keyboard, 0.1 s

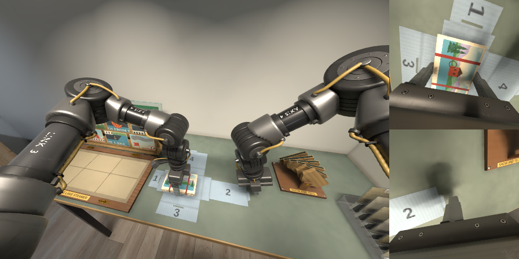R 244 509 258, 34 94 -5, 93 -35 -15, 0. L -63 523 306, 0 100 0, 16 0 99, 89. Base. Camera 547, 0 61 79, 100 0 0

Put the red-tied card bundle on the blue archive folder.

R> d5 s3 e1 L> d6 w1 e1 x3 B 0 0 0.5
